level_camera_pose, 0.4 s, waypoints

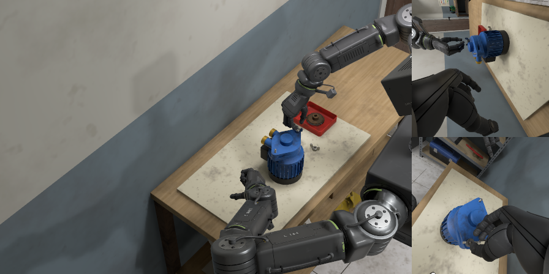R 198 1427 1379, 17 98 12, -85 21 -48, 11, tips 13 28 103, 19 52 105, 5 52 104, -9 34 55, -18 33 49. L 15 1419 1132, -65 63 43, -55 0 -84, 40, tips 13 -3 105, 12 -75 106, 5 -36 62, -9 -34 55, -18 -33 50. Base. Camera 1623, -4 73 68, 100 6 0
R550857595517598512415521452011t500500500i500500500m500500500r500500500l500500500 L504855533435563543445500416040t500500500i500500500m500500500r500500500l500500500 B500500500

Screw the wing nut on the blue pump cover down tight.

R550858595519596518430526434017t500497501i501503501m500502501r500499501l500500501 L504855533436563543445500417039t500499500
